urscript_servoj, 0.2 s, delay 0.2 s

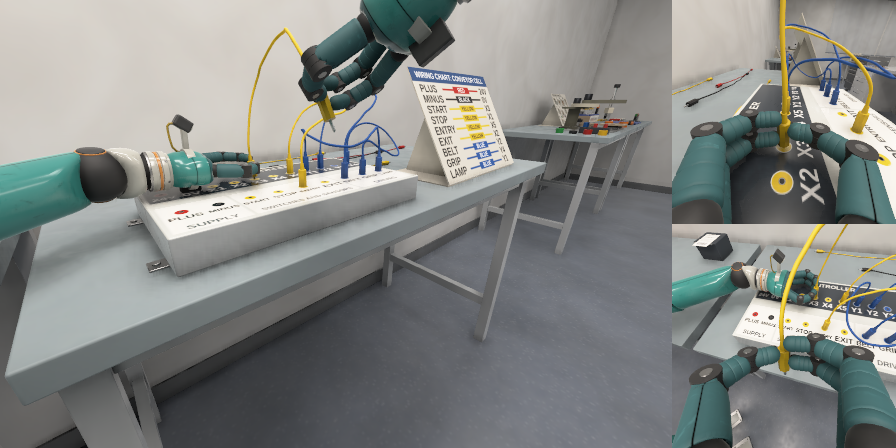R joints 96 62 -64 117 69 -43 118, 531 18 989, 42 68 -60, 85 -53 -1, 5, tips 0 -13 130, 12 8 130, -12 12 131. L joints 57 35 -15 63 119 -36 10, 732 155 877, 67 -74 -7, -74 -67 1, 6, tips 0 12 129, 12 -10 131, -12 -11 131. Torso joints 416. Base. Head 0 23. Camera 191 0 983, 92 0 -39, 0 -100 0
servoj([1.6746, 1.0828, -1.1243, 2.0499, 1.2061, -0.7470, 2.0561]) # right
rq_move(245) # right
set_thumb([0.000, -0.013, 0.130]) # right
set_index([0.012, 0.008, 0.130]) # right
set_middle([-0.012, 0.012, 0.131]) # right
servoj([1.0026, 0.6188, -0.2660, 1.0953, 2.0791, -0.6315, 0.1746]) # left
rq_move(244) # left
set_thumb([0.000, 0.012, 0.129]) # left
set_index([0.012, -0.010, 0.131]) # left
set_middle([-0.012, -0.011, 0.131]) # left
set_torso([0.416])
set_base([0.000, 0.000, 0.0000])
set_head([0.0007, 0.4010])

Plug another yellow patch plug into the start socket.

servoj([1.6789, 1.0821, -1.1233, 2.0461, 1.2115, -0.7486, 2.0522]) # right
rq_move(255) # right
set_thumb([0.000, 0.006, 0.116]) # right
set_index([0.012, -0.006, 0.122]) # right
set_middle([-0.012, -0.006, 0.121]) # right
servoj([1.0277, 0.6777, -0.3683, 1.1272, 1.9896, -0.5878, 0.2976]) # left
rq_move(255) # left
set_thumb([0.000, -0.006, 0.116]) # left
set_index([0.012, 0.005, 0.121]) # left
set_middle([-0.012, 0.005, 0.121]) # left
set_torso([0.415])
set_base([0.000, 0.000, -0.0001])
